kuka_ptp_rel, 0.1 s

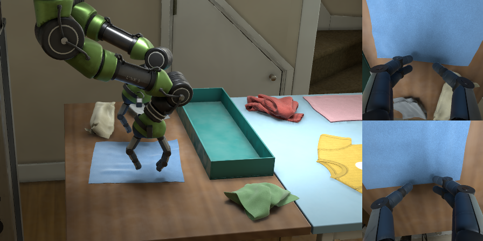R joints -12 -4 71 12 -105 17, 321 -150 50, 0 0 -100, 99 -11 0, 40, tips 0 -29 145, 12 28 146, -12 28 146. L joints -27 -2 72 13 -105 20, 317 79 59, 4 0 -100, -99 11 -4, 40, tips 0 29 145, 12 -28 146, -12 -28 147. Torso joints 835. Base. Camera 127 -1543 788, 18 90 -39, 98 -18 4

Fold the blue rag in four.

R: PTP_REL {A1 -0.48, A2 -0.98, A3 0.75, A4 0.29, A5 0.32, A6 0.39}
R: GRIP(40.5)
L: PTP_REL {A1 0.10, A2 0.36, A3 -1.21, A4 -0.11, A5 0.80, A6 -0.29}
L: GRIP(39.9)
